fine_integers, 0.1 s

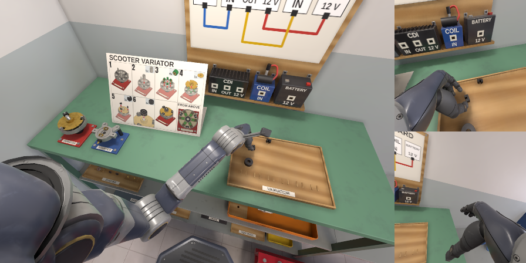R 338 -410 1130, 46 15 -87, 81 -46 36, 96, tips 15 -12 123, 21 106 124, 4 106 125, -13 107 122, -28 104 102. L 546 -60 847, 13 -49 -86, -98 -20 -3, 15, tips 15 -26 124, 15 -68 125, 6 -43 74, -10 -40 66, -21 -39 60. Base. Head 18 52. Camera 104 22 1422, 59 19 -78, 31 -95 0
33840,-40978,112986,24722,15597,7359,9600,1496,-1205,12306,2110,10565,12424,396,10633,12532,-1253,10668,12163,-2815,10436,10223,54566,-5975,84659,21367,-17634,6061,1508,1505,-2554,12407,1489,-6821,12504,626,-4304,7383,-975,-4022,6597,-2132,-3867,5957,0,0,0,3149,9000

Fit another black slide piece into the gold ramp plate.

33847,-40987,112982,24718,15597,7353,9600,1492,-1200,12307,2112,10562,12425,393,10631,12533,-1256,10666,12164,-2816,10434,10224,54718,-6888,83185,21365,-17650,6084,1475,1451,-2533,12407,1472,-6815,12498,657,-4343,7360,-980,-4020,6605,-2111,-3870,5965,-2,5,2,3133,8986
